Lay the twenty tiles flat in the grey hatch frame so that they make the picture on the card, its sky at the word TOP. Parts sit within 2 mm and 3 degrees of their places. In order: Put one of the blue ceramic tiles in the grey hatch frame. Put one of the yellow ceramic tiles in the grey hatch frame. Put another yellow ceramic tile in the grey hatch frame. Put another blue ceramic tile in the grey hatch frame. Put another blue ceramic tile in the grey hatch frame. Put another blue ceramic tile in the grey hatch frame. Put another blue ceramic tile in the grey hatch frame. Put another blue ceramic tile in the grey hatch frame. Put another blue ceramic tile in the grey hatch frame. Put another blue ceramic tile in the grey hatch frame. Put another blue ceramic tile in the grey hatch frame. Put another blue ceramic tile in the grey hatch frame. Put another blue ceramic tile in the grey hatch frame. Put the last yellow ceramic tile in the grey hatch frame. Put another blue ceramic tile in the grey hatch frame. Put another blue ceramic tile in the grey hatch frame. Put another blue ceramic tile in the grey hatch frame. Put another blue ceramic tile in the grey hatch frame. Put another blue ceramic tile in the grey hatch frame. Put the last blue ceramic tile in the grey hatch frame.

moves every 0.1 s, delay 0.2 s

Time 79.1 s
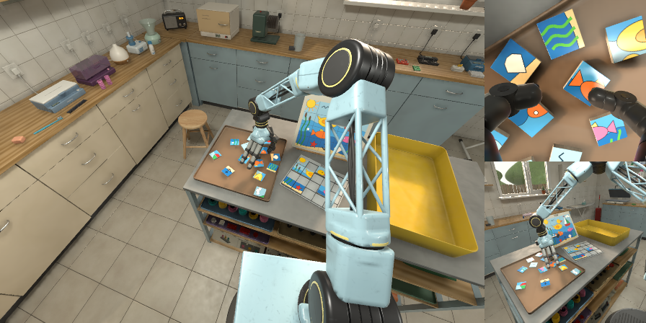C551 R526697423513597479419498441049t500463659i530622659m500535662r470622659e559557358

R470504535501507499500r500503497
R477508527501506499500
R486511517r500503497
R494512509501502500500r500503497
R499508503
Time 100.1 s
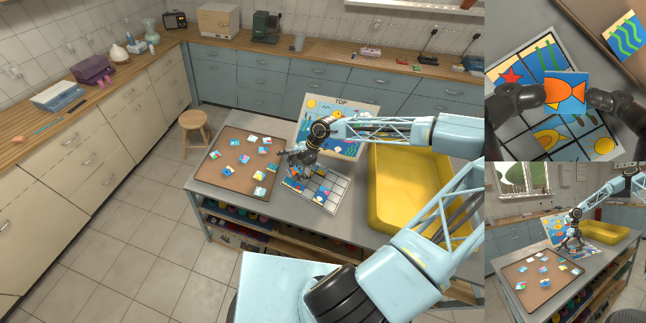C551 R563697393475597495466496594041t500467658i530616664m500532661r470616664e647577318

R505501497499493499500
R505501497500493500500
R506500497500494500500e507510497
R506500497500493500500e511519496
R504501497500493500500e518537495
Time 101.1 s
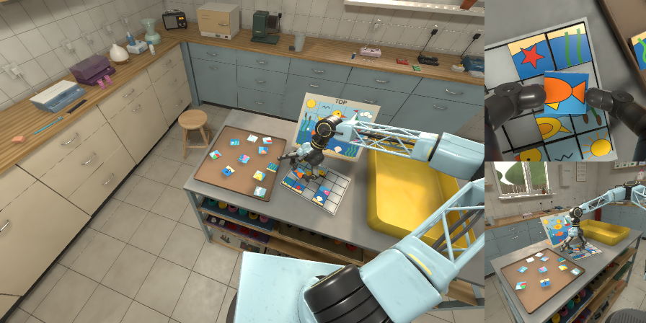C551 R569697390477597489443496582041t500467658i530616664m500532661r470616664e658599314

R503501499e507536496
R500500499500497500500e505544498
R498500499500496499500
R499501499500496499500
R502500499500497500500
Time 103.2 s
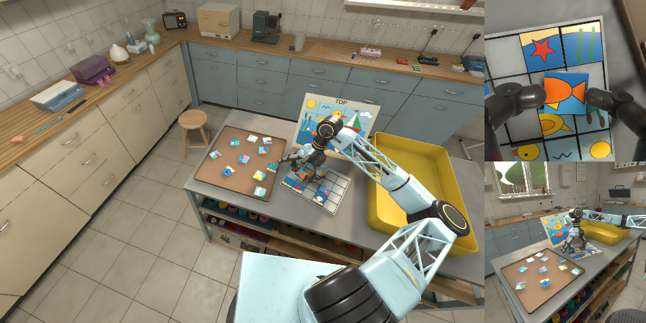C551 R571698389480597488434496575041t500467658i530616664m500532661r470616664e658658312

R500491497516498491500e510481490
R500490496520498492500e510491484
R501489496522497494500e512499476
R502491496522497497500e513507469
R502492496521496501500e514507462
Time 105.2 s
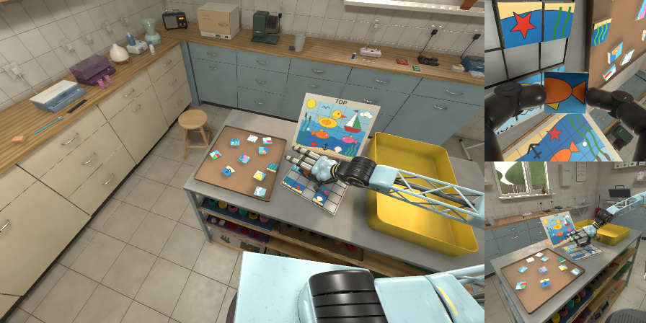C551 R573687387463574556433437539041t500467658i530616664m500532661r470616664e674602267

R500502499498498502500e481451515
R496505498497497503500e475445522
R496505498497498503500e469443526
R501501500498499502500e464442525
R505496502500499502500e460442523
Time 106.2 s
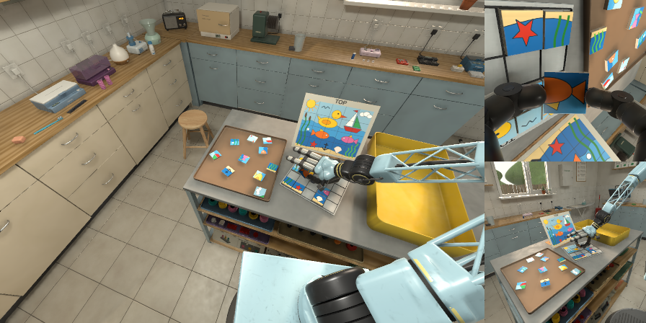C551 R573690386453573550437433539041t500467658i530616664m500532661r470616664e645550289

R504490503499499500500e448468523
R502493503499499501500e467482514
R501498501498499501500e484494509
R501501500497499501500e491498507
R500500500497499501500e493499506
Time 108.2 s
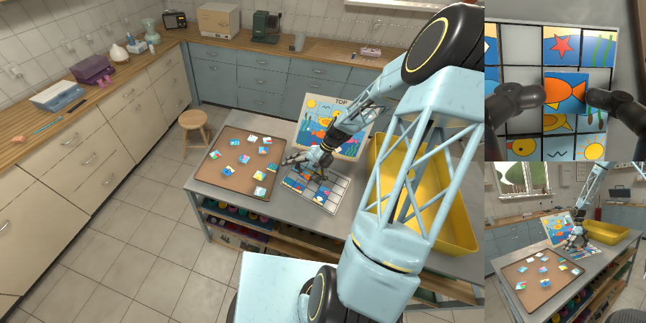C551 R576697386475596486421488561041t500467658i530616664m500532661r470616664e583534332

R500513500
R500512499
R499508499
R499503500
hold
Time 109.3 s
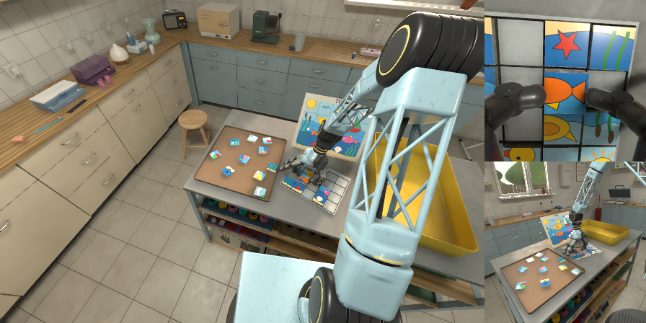C551 R576704387482597484420495560041t500467658i530616664m500532661r470616664e578538338

R501505498t500501500m500498499
Rt500501500m500499500
R500501500t500499500m500501500
hold
Rt500498500m500502500
Rt500496500i500502498m500503500r500502499
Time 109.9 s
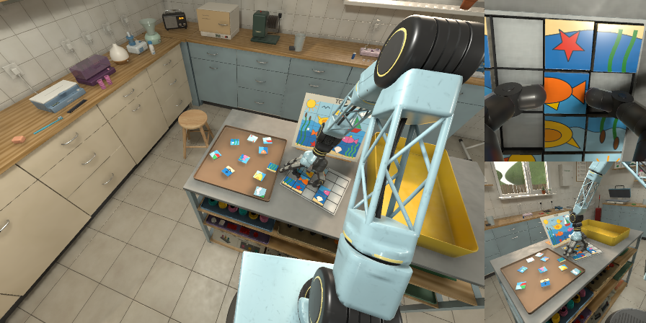C551 R576707386483597484421496561042t500467658i530616664m500532661r470616664e578539340

Rt500495501m500503501
Ri500503497r500503498
Ri500505496m500501500r500504496
R500498500t500499500i500506496r500505496
R499492500i500505496r500505496
R497486503500499500500
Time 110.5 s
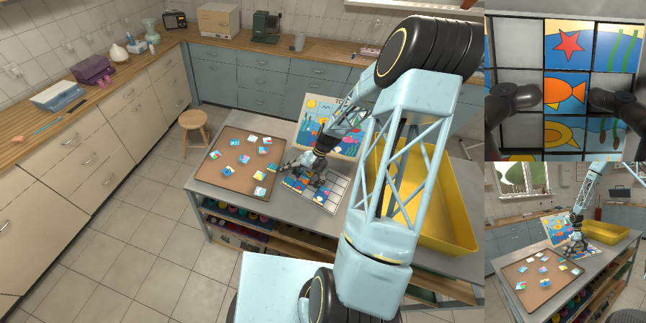C551 R576707386483597484421496561050t500463659i530619662m500535662r470619662e578539340

R491481510500497500500i500502498r500501499
R482481520500494500500r500501499
R471485531500490500500
R462491540499488500500r500502498
R457497547499486500500
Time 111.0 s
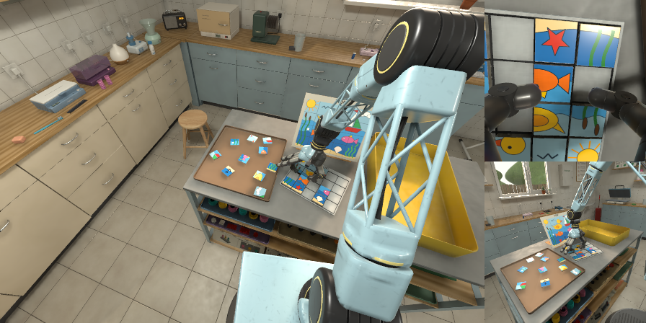C551 R572699391483597484418495557050t500462659i530622660m500535661r470623659e575536337

R455500550500485500500i500503497
R454500550500485500500
R455500549500485500500r500503497e473529526
R457501547500486500500e474530525
R461503542501487500500e478530522
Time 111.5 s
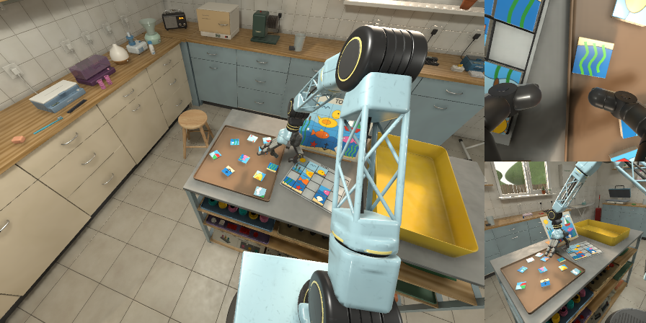C551 R550697415488597479406496533050t500462659i530622659m500535661r470623659e563547350

R469506534501490501500e482528519
R478509524501493501500e487524515
R487512514501496500500
R494511506501498500500
R499506502
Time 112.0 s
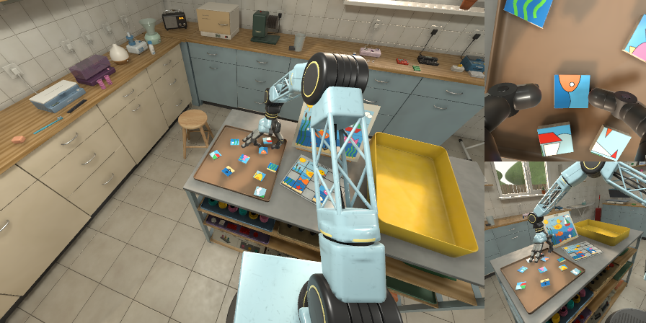C551 R531699436493597476401496512050t500462659i530622659m500535661r470622659e552562361

hold
hold
hold
R500506499
R500511499
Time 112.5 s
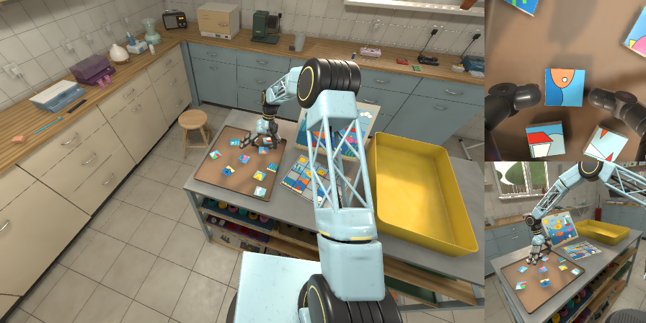C551 R530702438493597477401496511050t500462659i530622659m500535661r470622659e551565363

R500512499
R500508500t500502499i500502498m500498499r500502498
R500504500t500505499m500495499
R501502500m500495499
Ri500503497m500496500r500503497
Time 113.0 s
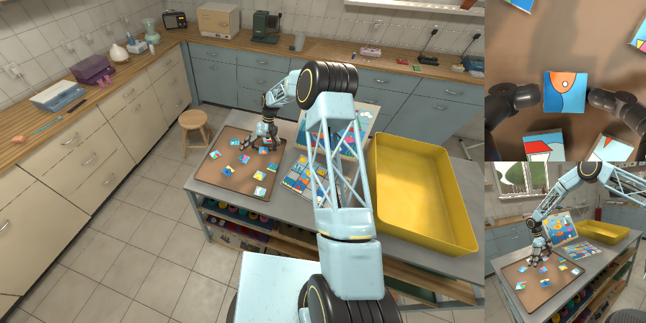C551 R530706438493597477401496511050t500462659i530622659m500535661r470622659e551568364

Rm500496500
Rt500502500m500499500
Rt500503499i500502498m500498499r500502498
Ri500501499r500501499
Ri500500499r500500499
R500499500i500501499r500500499
R500494500
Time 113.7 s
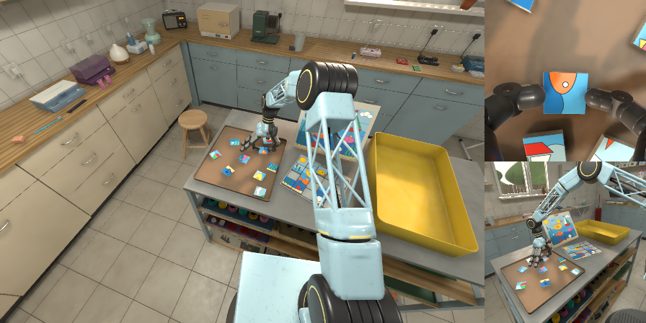C551 R530707438493597477401496511041t500467658i530620662m500531661r470620661e551568364

R500488499500501500500i500503498r500503498
R505482495500506500500
R511480489500512500500
R521482480500520501500
R528487472500528501500
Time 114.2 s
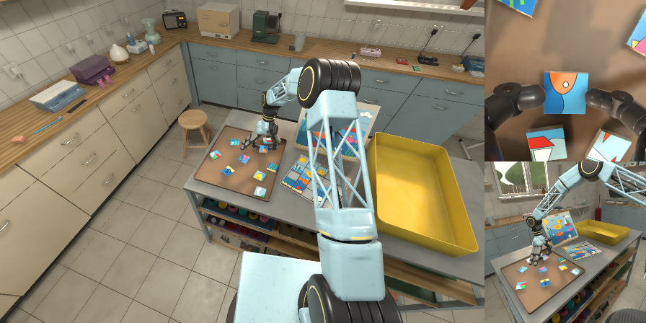C551 R531702437493597477401496514041t500467658i530619662m500531661r470616664e551564362

R533493466500534501500
R536497463499537501500
R538499463499538501500
R537499463500538501500
R537499462500538500500e515473473
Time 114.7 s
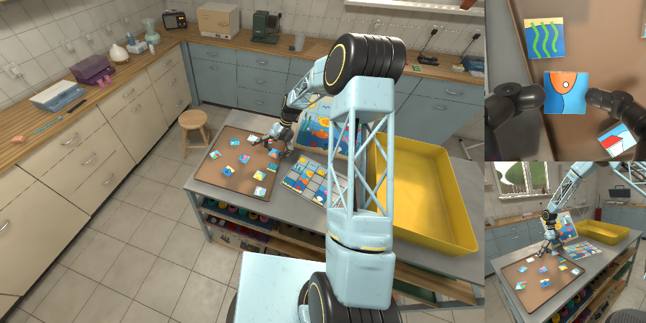C551 R545697422481597485423495563041t500467658i530620661m500532661r470618663e561548351

R536499462500538500500e513475474
R536500462501538500500e515477474
R536500462501537500500e515480474
R537499462500537500500e515482474
R535500463500537500500e515484475
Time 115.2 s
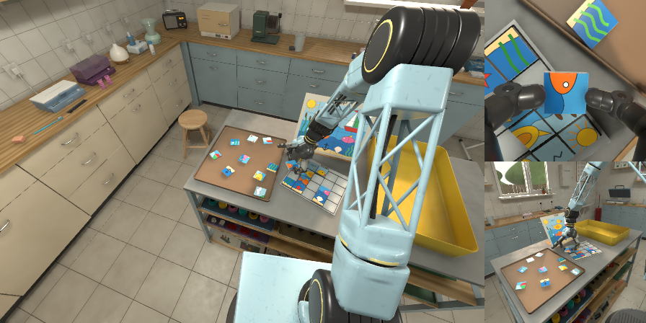C551 R565697402475597503485493599041t500467658i530620661m500532661r470618663e570534336

R531502466500534500500e515488479
R527505471500529500500e515492484
R521509478500522500500
R515512485500515499500
R508512492500508499500
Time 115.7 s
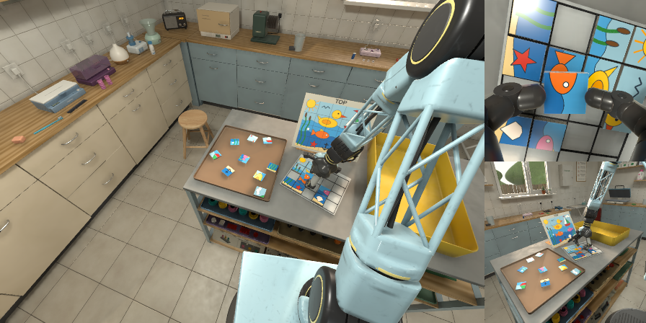C551 R582698383482597518548492587041t500467658i530620661m500532661r470618663e579526324

R502509498
R500504500
hold
hold
hold
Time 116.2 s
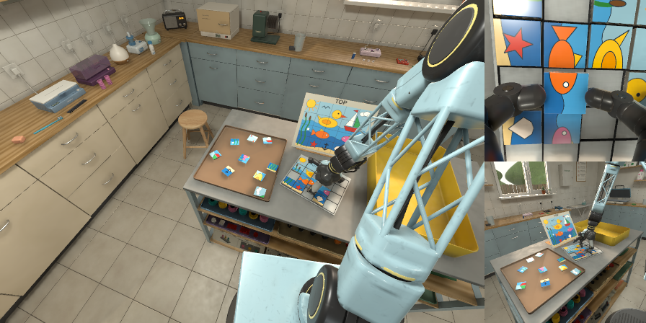C551 R586703379486597521560492579041t500467658i530620661m500532661r470618663e585528323

R500505500
R500509500
R499509500
R498505500501501500500t500502500r500501499
R498503500t500501500m500499500
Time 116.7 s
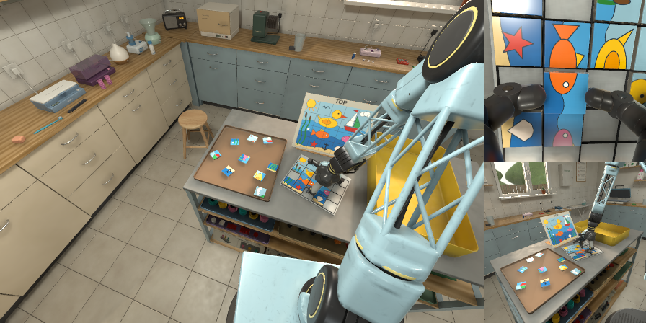C551 R586705379486597521560492579041t500467658i530620661m500532661r470618663e587529325

R500501500500500500500t500499500m500501500r500501500
R500501500r500501499
Rt500498500m500501500
Rt500498500m500502500r500501499
Rt500496500m500504501r500502498
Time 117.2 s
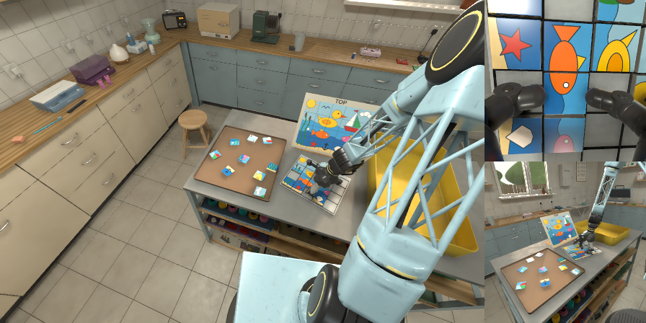C551 R586706379486597521561491579042t500467658i530620661m500532661r470618663e590531325

Rt500495501m500503501r500499501
Rt500497501r500499501
R500499500i500501499r500500501
R500494500r500499501
R499488502500501500500r500501500
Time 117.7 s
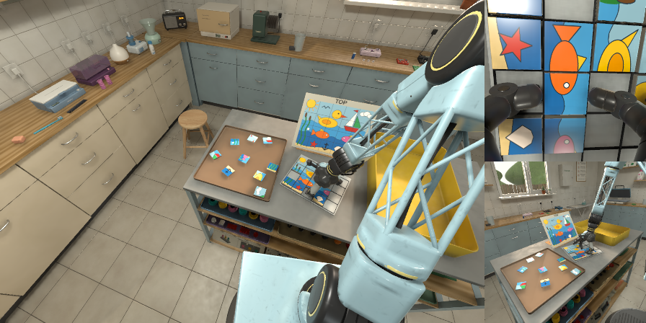C551 R586706379486597521561492579050t500463659i530620661m500535662r470619662e590531325

R493483507500503500500i500503498r500503497
R487481515500507500500i500503497r500505496
R478484524500512500500i500503497e462492504
R472489532499516500500i500503497r500505496e461497509
R469494535499517500500i500503497r500505496e462502513
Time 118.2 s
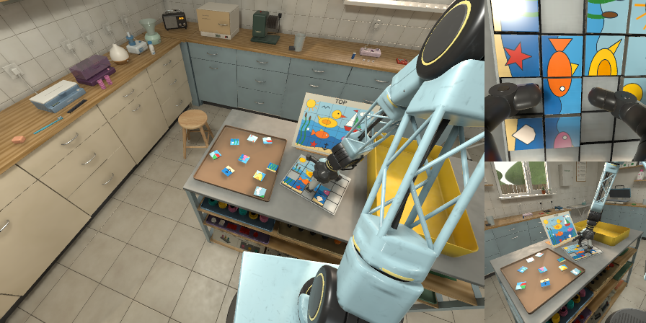C551 R583700382487597522565492575050t500462659i530622659m500535662r470619662e580526324

R469498536500517500500r500503497e463506515
R469499535500518500500i500503497e462508516
R469500535500518500500i500503497r500502498e460509515
R469500535500517500500i500503497e458511514
R469500536500518500500r500504496e457513513
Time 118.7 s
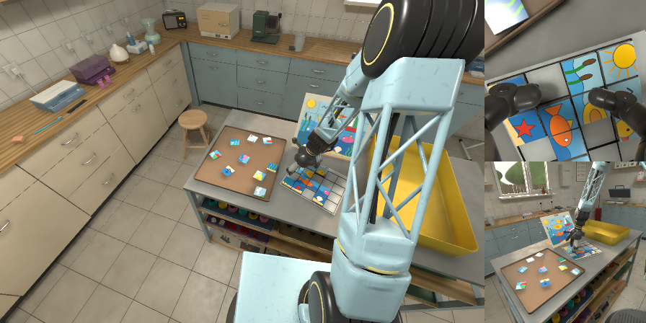C551 R568697401493597524585493551050t500462659i530619662m500535662r470622659e560528331

R468500537501518500500i500506495e456514512
R467500537501519500500e456516512
R467500538500519500500i500505496r500503497e458518512
R467500538500519500500i500503497r500503497e460521511
R467500539501519500500
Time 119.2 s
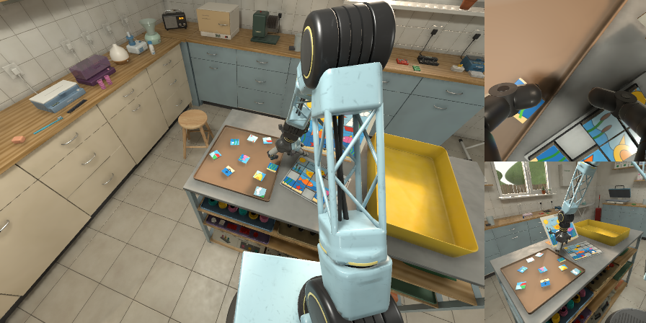C551 R551697421501597525598494520050t500462659i530622660m500535662r470622660e537535338

R465500542501521500500
R461500545501522501500r500503497
R460501546501522500500
R462501544501521500500
R467504537501518500500r500503497
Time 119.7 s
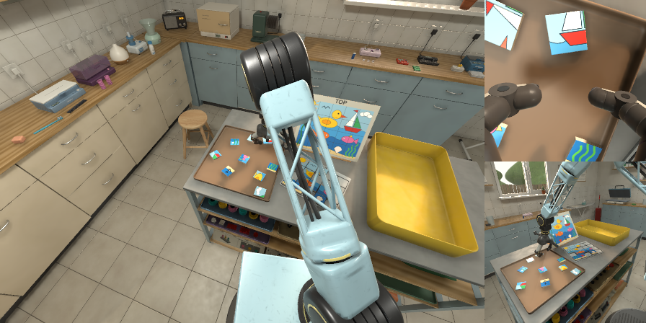C551 R532697443509597522598495482050t500462659i530624657m500535662r470621661e512550344

R476508529501514500500
R486511518501509500500r500503497
R492512509501505500500r500503497
R498508504r500503497
Rr500507494
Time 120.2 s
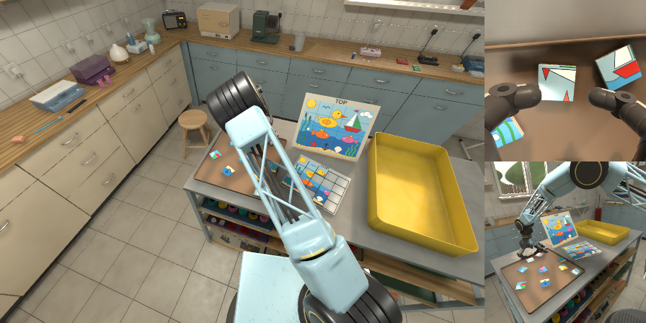C551 R517700461515597518588495453050t500462659i530625657m500535662r470619662e495571350

hold
Rr500508493
R500500500r500503497
R499505501
R498510502501500501500
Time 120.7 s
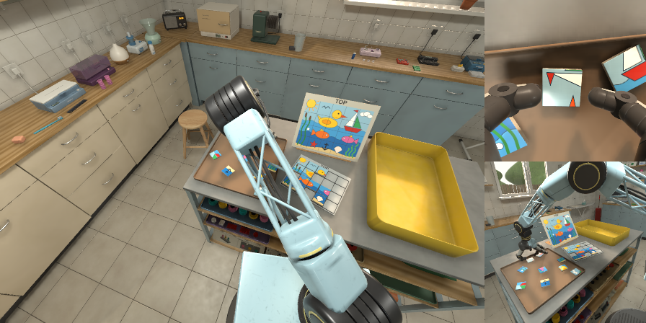C551 R517702462516597519587495452050t500462659i530625657m500535662r470624658e495573351

R499511502
R500508500t500501499m500499499
R500505500t500505499m500496499
Rm500495499
R500501500m500496499
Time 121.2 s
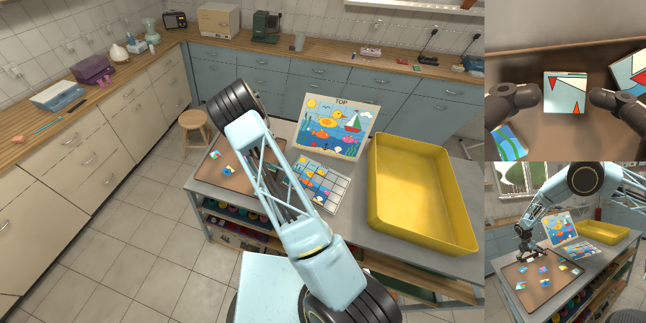C551 R516706463515597520587496451050t500463659i530625657m500535661r470625657e495576352

Rm500496499
Rt500503500
Rt500503499i500498502r500498502
Ri500495504r500495504
Ri500494505r500494505
Ri500494505r500494505
R500495500
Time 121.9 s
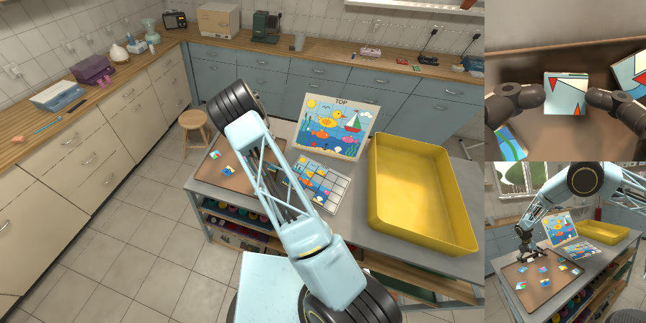C551 R516707463515597520587497452041t500467658i530623659m500531661r470623658e495576353

R500490499
R503484495500495500500i500498501r500498502
R507480490500488500500
R512481484500479500500
R517486477499472500500r500502498
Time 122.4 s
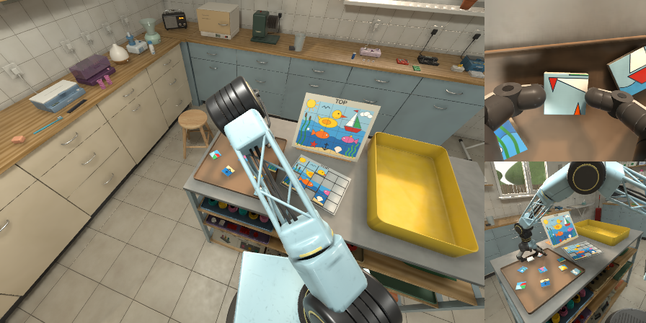C551 R516703462514597520589496454041t500467658i530617664m500531661r470617663e496573351

R520492474499468500500
R521496473500466500500
R520498474500467500500i500500501r500499501
R519499477499470500500
R519499479499471500500
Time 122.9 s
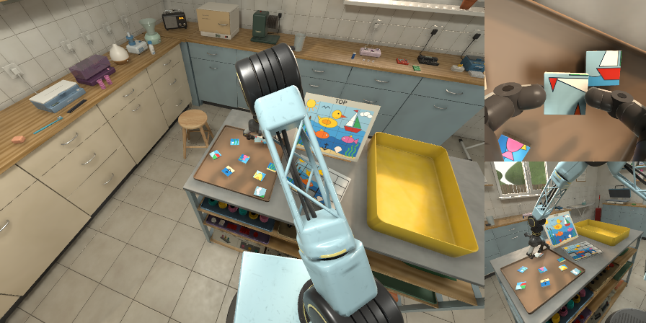C551 R524697450503597525600495505041t500467658i530616664m500531661r470618662e515552347

R519499480499471500500i500502498r500501499
R520499480500472501500
R520500480500473501500
R520500481499472501500r500499500
R520500482499471500500
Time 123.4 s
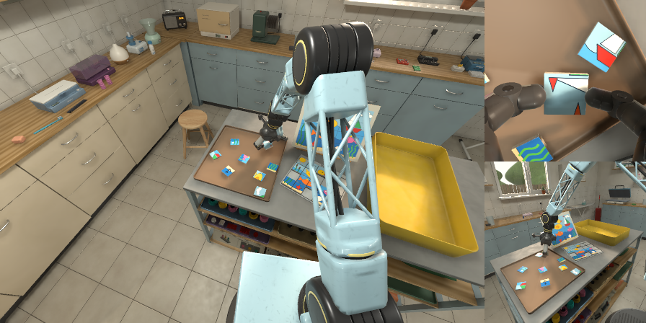C551 R534697438491597523582494557041t500467658i530616665m500531661r470618663e542542346

R522501481499471500500r500497502
R523500480499470501500
R525500480500468501500
R528501479500465501500
R529501478499463501500
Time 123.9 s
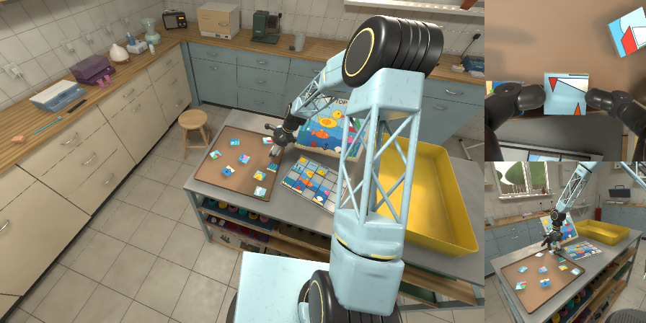C551 R545696428481597515540494592041t500467658i530614666m500531661r470616664e567540343

R531500479499461501500
R532500480500461500500
R532501480500461500500
R531501481499461500500e534512495
R532501483499461500500e531512495
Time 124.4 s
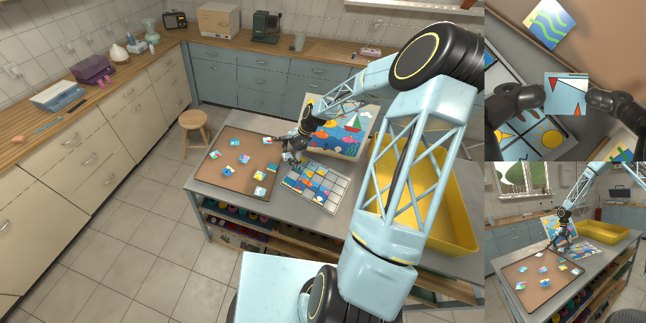C551 R560696416475597500471492595041t500467658i530614666m500531661r470615665e590543339

R533500483499462500500e525510496
R533500483499462501500e521509496
R533500484499461500500e518508496
R533501485500461500500
R533501486500461500500
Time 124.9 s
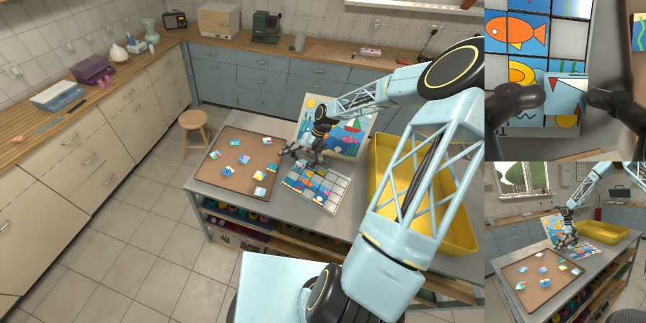C551 R577697405481597483414492551041t500467658i530614666m500531661r470615665e606549336

R534500487499461500500
R534500488499461500500
R534501488500462499500
R534501488500462499500
R531502490499464500500
